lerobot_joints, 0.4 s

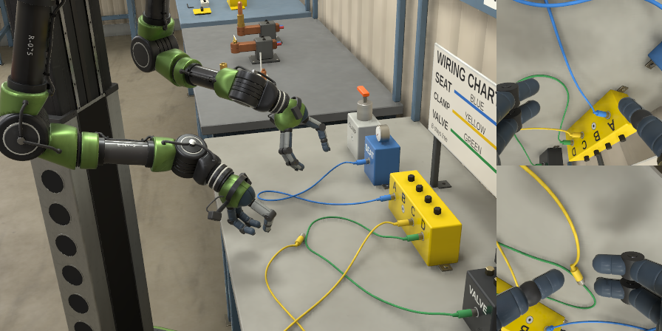R joints -36 -24 101 -64 -41 -81, 404 -84 65, 43 19 -88, -87 35 -35, 24, tips 0 -21 130, 12 19 130, -12 20 130. L joints -22 -23 113 -54 -62 -80, 437 182 132, 47 -5 -88, 53 82 24, 75, tips 0 47 146, 12 -46 147, -12 -45 147. Torso joints 827. Base. Camera 872 -1230 849, -35 82 -45, 93 37 -5
{"right_j1.pos": -36.0, "right_j2.pos": -24.3, "right_j3.pos": 101.3, "right_j4.pos": -63.9, "right_j5.pos": -41.1, "right_j6.pos": -80.8, "right_grip.pos": 19, "right_thumb_x.pos": 0.0, "right_thumb_y.pos": -21.5, "right_thumb_z.pos": 129.5, "right_index_x.pos": 11.5, "right_index_y.pos": 19.5, "right_index_z.pos": 130.1, "right_middle_x.pos": -11.5, "right_middle_y.pos": 19.5, "right_middle_z.pos": 130.2, "left_j1.pos": -21.7, "left_j2.pos": -23.1, "left_j3.pos": 113.2, "left_j4.pos": -53.7, "left_j5.pos": -61.8, "left_j6.pos": -80.2, "left_grip.pos": 60, "left_thumb_x.pos": 0.0, "left_thumb_y.pos": 46.9, "left_thumb_z.pos": 145.6, "left_index_x.pos": 11.5, "left_index_y.pos": -45.6, "left_index_z.pos": 146.6, "left_middle_x.pos": -11.5, "left_middle_y.pos": -45.4, "left_middle_z.pos": 146.7, "t1.pos": 827.1, "forward.pos": 0.0, "left.pos": 0.0, "turn_left.pos": 0.0}

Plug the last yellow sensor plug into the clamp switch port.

{"right_j1.pos": -33.8, "right_j2.pos": -18.9, "right_j3.pos": 99.1, "right_j4.pos": -50.6, "right_j5.pos": -46.1, "right_j6.pos": -96.1, "right_grip.pos": 19, "right_thumb_x.pos": 0.0, "right_thumb_y.pos": -21.4, "right_thumb_z.pos": 129.6, "right_index_x.pos": 11.5, "right_index_y.pos": 19.6, "right_index_z.pos": 130.0, "right_middle_x.pos": -11.5, "right_middle_y.pos": 19.4, "right_middle_z.pos": 130.3, "left_j1.pos": -21.6, "left_j2.pos": -23.0, "left_j3.pos": 113.1, "left_j4.pos": -53.7, "left_j5.pos": -61.8, "left_j6.pos": -80.2, "left_grip.pos": 60, "left_thumb_x.pos": 0.0, "left_thumb_y.pos": 47.1, "left_thumb_z.pos": 145.8, "left_index_x.pos": 11.5, "left_index_y.pos": -45.5, "left_index_z.pos": 146.7, "left_middle_x.pos": -11.5, "left_middle_y.pos": -45.3, "left_middle_z.pos": 146.1, "t1.pos": 827.1, "forward.pos": 0.0, "left.pos": 0.0, "turn_left.pos": 0.0}
